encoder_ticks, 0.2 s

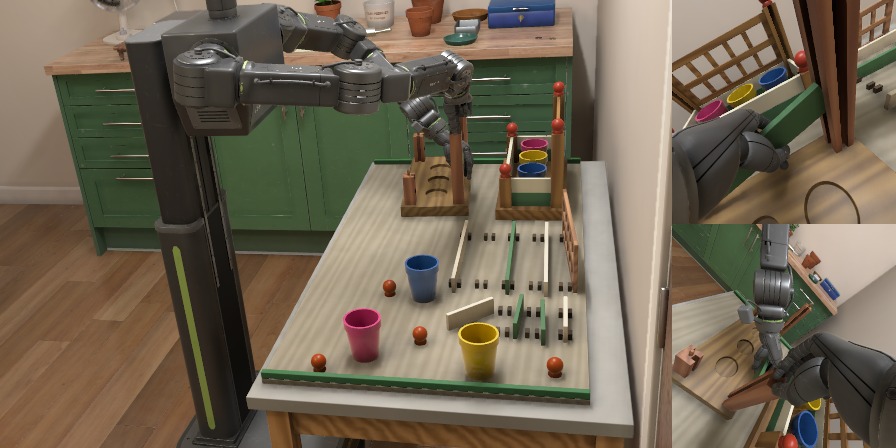R joints 81 -9 -94 55 109 -50 -42, 500 215 238, 2 4 -100, -9 99 4, 4, tips 11 31 104, 19 44 103, 5 49 104, -8 35 49, -18 34 45. L joints 49 68 -86 101 30 -25 77, 492 299 85, 4 -28 -96, -100 -7 -2, 0, tips 14 -49 98, 17 -68 108, 4 -35 102, -10 -57 102, -23 -58 92. Torso joints 796. Base. Camera 780 -1673 910, -27 86 -43, 96 26 -10
2975,1948,976,2670,3286,1482,1571,4,11,31,104,19,44,103,5,49,104,-8,35,49,-18,34,45,2602,2824,1070,3193,2391,1763,2919,0,14,-49,98,17,-68,108,4,-35,102,-10,-57,102,-23,-58,92,796,0,0,2048

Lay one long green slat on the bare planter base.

2962,1939,975,2651,3289,1480,1556,0,14,49,97,18,43,103,4,42,102,-8,36,49,-18,35,44,2615,2823,1064,3187,2411,1763,2903,0,15,-58,93,17,-67,108,4,-31,100,-10,-57,103,-23,-58,92,796,0,0,2048
